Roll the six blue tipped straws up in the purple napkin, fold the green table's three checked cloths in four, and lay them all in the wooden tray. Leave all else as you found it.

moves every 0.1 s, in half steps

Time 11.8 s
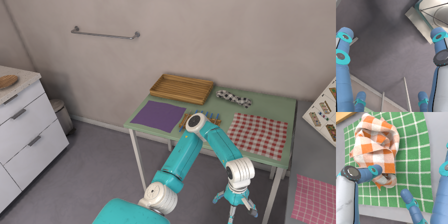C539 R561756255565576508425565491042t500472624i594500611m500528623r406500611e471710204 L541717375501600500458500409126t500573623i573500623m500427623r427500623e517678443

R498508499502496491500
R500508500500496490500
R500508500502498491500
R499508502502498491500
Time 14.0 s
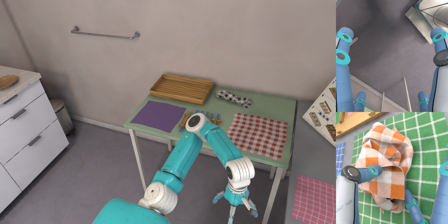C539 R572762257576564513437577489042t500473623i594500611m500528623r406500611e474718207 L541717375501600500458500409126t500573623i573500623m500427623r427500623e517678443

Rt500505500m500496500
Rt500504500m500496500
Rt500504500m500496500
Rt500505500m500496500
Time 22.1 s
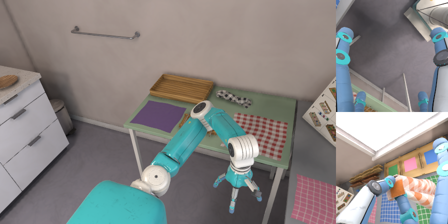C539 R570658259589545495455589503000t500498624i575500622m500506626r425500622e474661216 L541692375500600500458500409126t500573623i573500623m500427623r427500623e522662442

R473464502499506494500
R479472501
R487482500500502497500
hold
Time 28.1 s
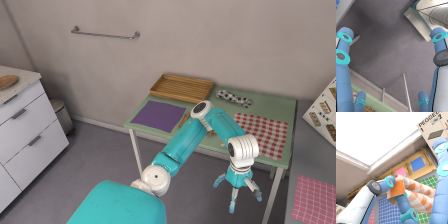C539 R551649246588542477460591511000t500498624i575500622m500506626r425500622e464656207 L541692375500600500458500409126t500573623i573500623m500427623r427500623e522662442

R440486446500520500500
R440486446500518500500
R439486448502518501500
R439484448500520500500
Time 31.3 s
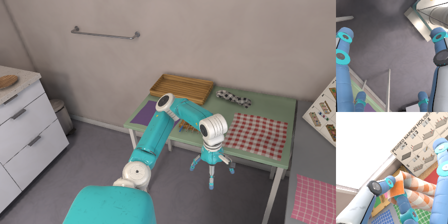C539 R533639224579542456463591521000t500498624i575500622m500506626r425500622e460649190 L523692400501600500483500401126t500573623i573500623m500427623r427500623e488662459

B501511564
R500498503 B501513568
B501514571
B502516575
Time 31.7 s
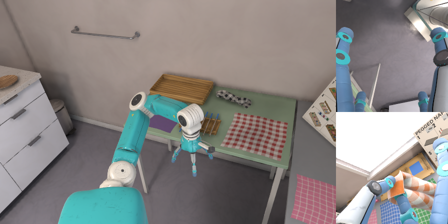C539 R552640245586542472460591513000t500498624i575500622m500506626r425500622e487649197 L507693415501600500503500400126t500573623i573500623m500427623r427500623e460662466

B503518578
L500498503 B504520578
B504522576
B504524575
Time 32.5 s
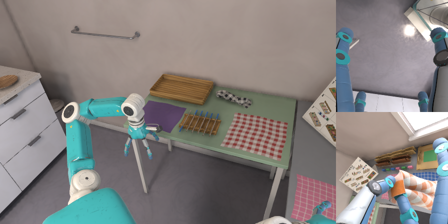C539 R580639315588542521459591491000t500498624i575500622m500506626r425500622e547649237 L453692437501600500555500416126t500573623i573500623m500427623r427500623e391662458

B502536570
B502539568
R499498502 B502541563
B501544560
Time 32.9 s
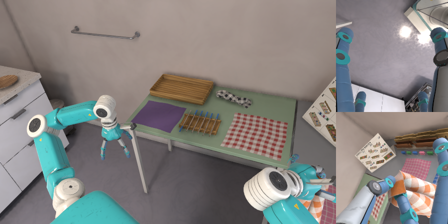C539 R580640352580542543463591480000t500498624i575500622m500506626r425500622e568649269 L427692437501600500574500433126t500573623i573500623m500427623r427500623e361662442

B500546556
B500548552
B500551549
B500553546
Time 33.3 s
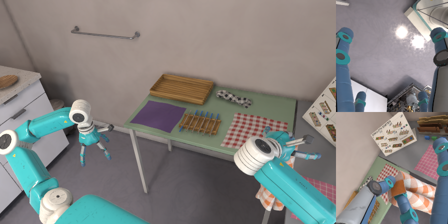C539 R574639383569542559468591473000t500498624i575500622m500506626r425500622e580649299 L405692433500600500587500451126t500573623i573500623m500427623r427500623e340662422

B499555544
B498557540
R500498497 L500498500 B498559534
B498561529
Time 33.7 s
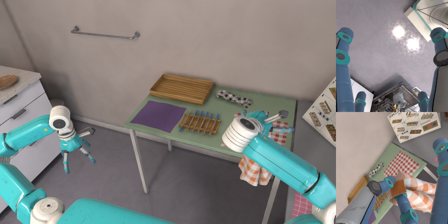C539 R564640405558542570473591468000t500498624i575500622m500506626r425500622e584649326 L390692427500600501594500466126t500573623i573500623m500427623r427500623e326662403

B498563524
B498563533
B499563546
B501564549
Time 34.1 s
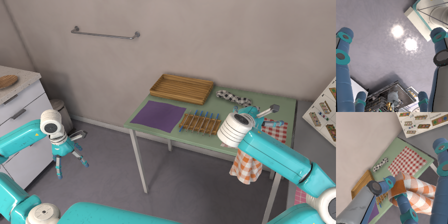C539 R557639413552542574475591466000t500498624i575500622m500506626r425500622e584649334 L382692420500600501596500474126t500573623i573500623m500427623r427500623e321662394

R496498505498500499500 B505565534
B507566515
R504498498 B508567494
hold
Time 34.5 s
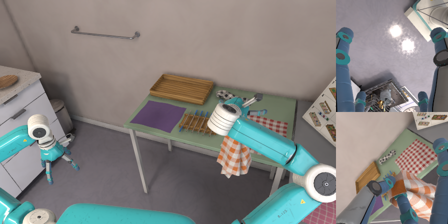C539 R551640424546542578478591463000t500498624i575500622m500506626r425500622e583649350 L375693417500600500598500481126t500573623i573500623m500427623r427500623e315662382

R501496493 L500496497 B507567485
B511566492
B518566491
B526566483
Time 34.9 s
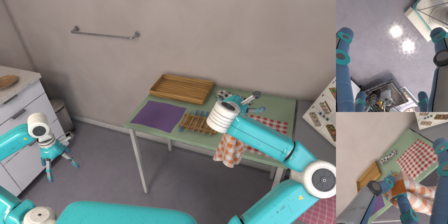C539 R550639428545542579479591463000t500498624i575500622m500506626r425500622e583649354 L375692420500600501598500483126t500573623i573500623m500427623r427500623e315662385

R504500505 B533565480
B539564479
B545563478
B551563478
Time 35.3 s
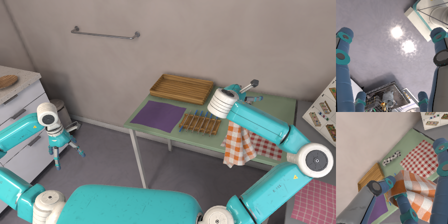C539 R553639442545542579479591463000t500498624i575500622m500506626r425500622e586649370 L377692434500600501599500483126t500573623i573500623m500427623r427500623e318662399

B556562478
L502498501 B562561478
B566560477
B570558477
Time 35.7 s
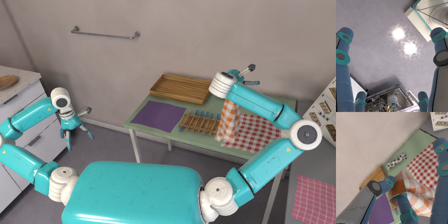C539 R558639470545542579479591463000t500498624i575500622m500506626r425500622e590649394 L382692462500600501599500483126t500573623i573500623m500427623r427500623e322662423

B573557477
B575556477
B576555477
B577553476
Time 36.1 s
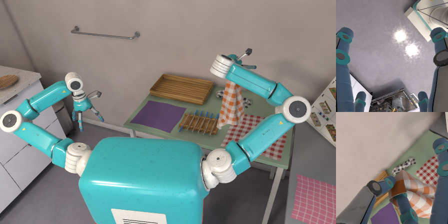C539 R562640497545542579479591463000t500498624i575500622m500506626r425500622e596649423 L387692488500600501599500483126t500573623i573500623m500427623r427500623e327662453

B578552476
B577551476
B574550476
B573548476
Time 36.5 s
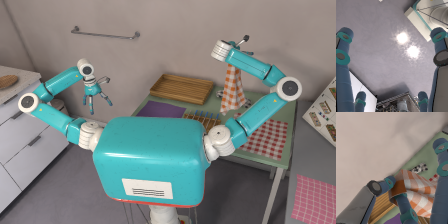C539 R568640531545542579479591463000t500498624i575500622m500506626r425500622e601649454 L393692522500600500599500483126t500573623i573500623m500427623r427500623e333662484

R501498498 B569547476
B566546476
B562545475
B556544475
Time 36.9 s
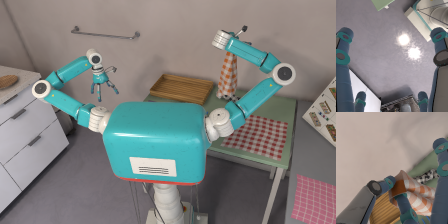C539 R573640556545542579479591463000t500498624i575500622m500506626r425500622e606649480 L397693548500600500599500483126t500573623i573500623m500427623r427500623e338662509

B551543475
B546543475
B540542475
B532542475
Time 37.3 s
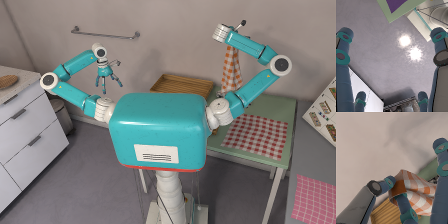C539 R576640573545543579479591463000t500498624i575500622m500506626r425500622e609649497 L400693564500600500599500483126t500573623i573500623m500427623r427500623e341662527

B525541475
B518541475
hold
hold
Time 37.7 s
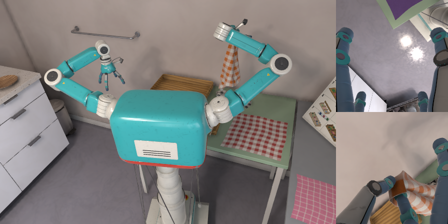C539 R580640572549542576477591464000t500498624i575500622m500506626r425500622e610649500 L404693571500600500598500478126t500573623i573500623m500427623r427500623e343662536

hold
hold
hold
hold
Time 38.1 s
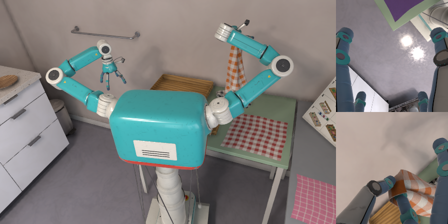C539 R581640571549542576477591464000t500498624i575500622m500506626r425500622e610649496 L405692571500600500598500478126t500573623i573500623m500427623r427500623e344662539

hold
R498496496
hold
hold
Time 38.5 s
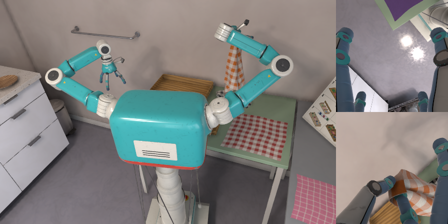C539 R580639571548542577478591464000t500498624i575500622m500506626r425500622e610649497 L404692570500600501598500479126t500573623i573500623m500427623r427500623e344662538

B500500500
hold
hold
R508498493500502500500 L506498505500502500500
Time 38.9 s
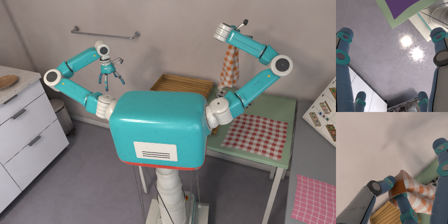C539 R579639571548542577478591464000t500498624i575500622m500506626r425500622e610649498 L404692569500600501598500479126t500573623i573500623m500427623r427500623e343662536

R510502497
R499496494
R492492494 L495496491
R494496501 L495496494
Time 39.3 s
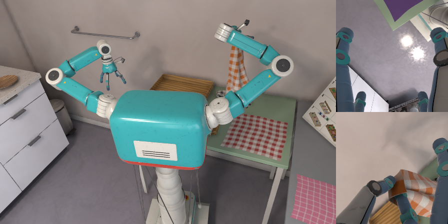C539 R580639570549542576477591464000t500498624i575500622m500506626r425500622e611649497 L405692570500600501598500478126t500573623i573500623m500427623r427500623e344663539

R498500506500498500500 L497498498500498500500
R500498503
R500496497
hold
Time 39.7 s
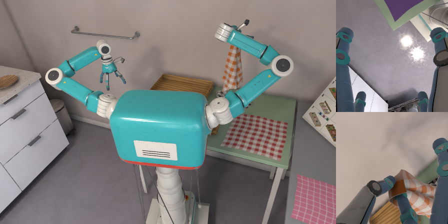C539 R580639571548542577478591464000t500498624i575500622m500506626r425500622e611649497 L404692570500600501598500479126t500573623i573500623m500427623r427500623e344662538

hold
hold
hold
hold
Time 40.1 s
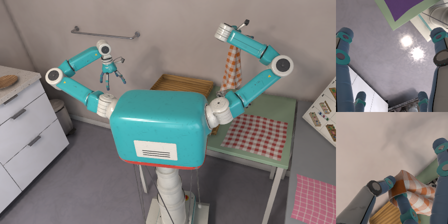C539 R580640571548542577478591464000t500498624i575500622m500506626r425500622e611649497 L405692571500600501598500479126t500573623i573500623m500427623r427500623e344662538

hold
hold
hold
hold
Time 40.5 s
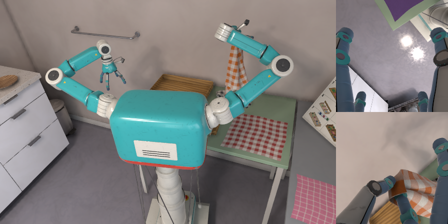C539 R580640571548542577478591464000t500498624i575500622m500506626r425500622e611649497 L405692571500600501598500479126t500573623i573500623m500427623r427500623e344662538

hold
hold
hold
hold
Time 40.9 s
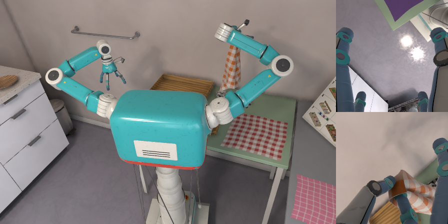C539 R580640571548542577478591464000t500498624i575500622m500506626r425500622e611649497 L405692571500600501598500479126t500573623i573500623m500427623r427500623e344662538

hold
hold
hold
hold
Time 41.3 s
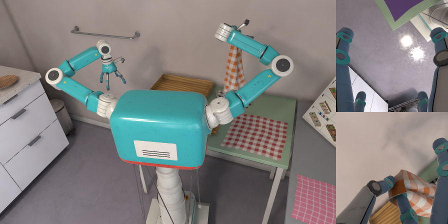C539 R580640571548542577478591464000t500498624i575500622m500506626r425500622e611649497 L405692571500600501598500479126t500573623i573500623m500427623r427500623e344662538

R513498500500502500500
R528500504
R545504507500504500500
R558506510500506500500
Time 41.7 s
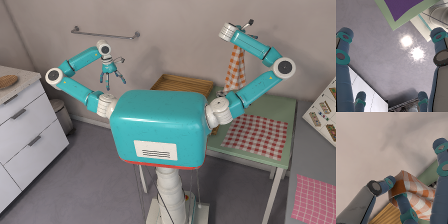C539 R588640573550542575477591465000t500498624i575500622m500506626r425500622e612650494 L405692571500600501598500479126t500573623i573500623m500427623r427500623e344662538

R567506511500506500500
R571506512500506500500
R576508513500508500500
R576508513500508500500
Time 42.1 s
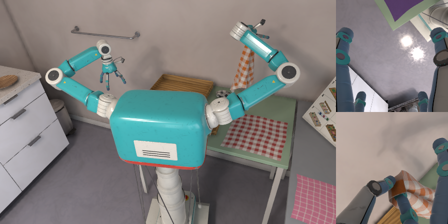C539 R604643576554543573475590466000t500498624i575500622m500506626r425500622e615654488 L405692571500600501598500479126t500573623i573500623m500427623r427500623e344662538

R575506515501508498500
R576506513501508498500
R576508513500506500500
R576508513500506500500
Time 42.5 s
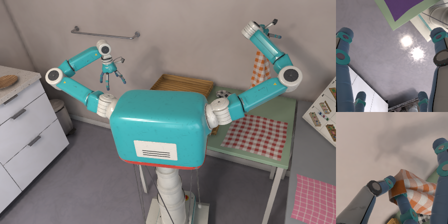C539 R621645579558542570473591467000t500498624i575500622m500506626r425500622e617656484 L405692571500600501598500479126t500573623i573500623m500427623r427500623e344662538

R575506515500508500500
R575506515500508500500
R575508515501508498500
R574508512501508498500
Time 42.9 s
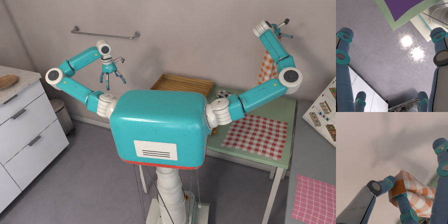C539 R638647582562542566471591469000t500498624i575500622m500506626r425500622e618658484 L405692571500600501598500479126t500573623i573500623m500427623r427500623e344662538

R574506512500506500500
R575508515500506500500
R570512514500506500500
R561518509501506498500e499502507
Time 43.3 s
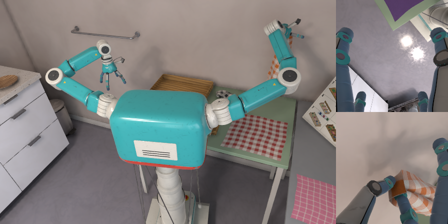C539 R652649585564543563470590470000t500498624i575500622m500506626r425500622e618660487 L405692571500600501598500479126t500573623i573500623m500427623r427500623e344662538

R544534506501506498500
R526548502
R512564501
R504572498
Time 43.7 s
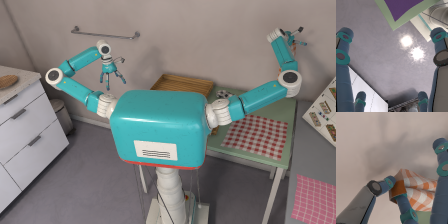C539 R659662586566542562469591471000t500498624i575500622m500506626r425500622e619663485 L405692571500600501598500479126t500573623i573500623m500427623r427500623e344662538

R498574496
R495574496
R495576496
R494576498
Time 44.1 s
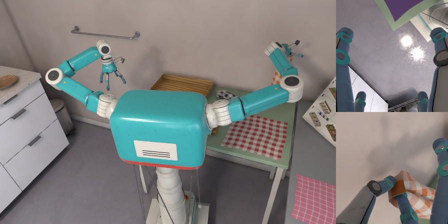C539 R659680586566542562469591471000t500498624i575500622m500506626r425500622e621667481 L405692571500600501598500479126t500573623i573500623m500427623r427500623e344662538

R494576498
R494574495
R494576495
R495576496
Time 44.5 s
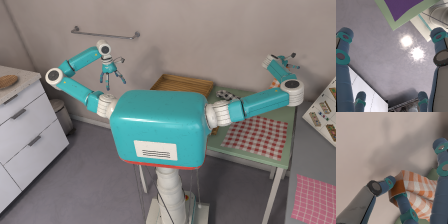C539 R657697585566542562469591471000t500498624i575500622m500506626r425500622e622671480 L405692571500600501598500479126t500573623i573500623m500427623r427500623e344662538

R495574496
R495574496
R495568496
R495560496
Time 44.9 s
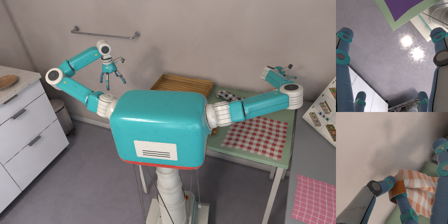C539 R657713585566542562469591471000t500498624i575500622m500506626r425500622e622677480 L405692571500600501598500479126t500573623i573500623m500427623r427500623e344662538

R495546496
R497532498
R498516499
hold
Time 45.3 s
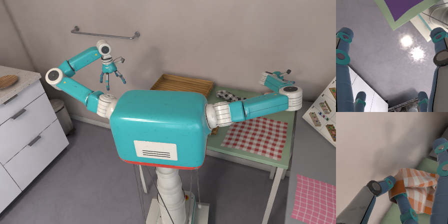C539 R656720585566542562469591471000t500498624i575500622m500506626r425500622e623680481 L405692571500600501598500479126t500573623i573500623m500427623r427500623e344662538

hold
hold
hold
hold
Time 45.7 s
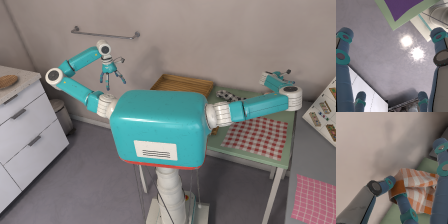C539 R656720585566542562469591471000t500498624i575500622m500506626r425500622e623680481 L405692571500600501598500479126t500573623i573500623m500427623r427500623e344662538

R497496500
hold
hold
hold
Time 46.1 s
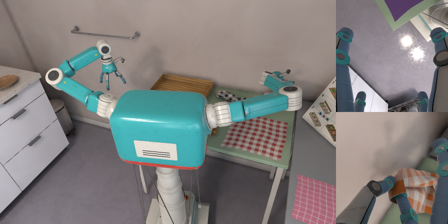C539 R656720585566542562469591471000t500498624i575500622m500506626r425500622e623680481 L405692571500600501598500479126t500573623i573500623m500427623r427500623e344662538

R496504502499500502500
R494512505498500503500
R488522509496498505500
R485528509495498504500
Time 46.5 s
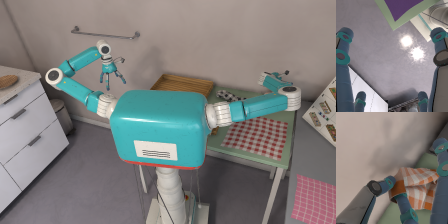C539 R654724587565545561467589469000t500498624i575500622m500506626r425500622e622681483 L405692571500600501598500479126t500573623i573500623m500427623r427500623e344662538

R483534512494498505500
R481536515494498508500
R478538516494498508500e495512526
R479538514494498505500
